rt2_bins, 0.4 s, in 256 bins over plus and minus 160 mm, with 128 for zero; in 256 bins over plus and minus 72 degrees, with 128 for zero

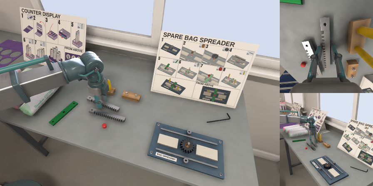R 570 -423 24, 0 0 -100, 99 -13 0, 29. Base. Camera 178 -721 617, 64 18 -75, 29 -96 2

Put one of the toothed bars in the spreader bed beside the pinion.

0 128 128 128 128 128 128 228 128 128 128
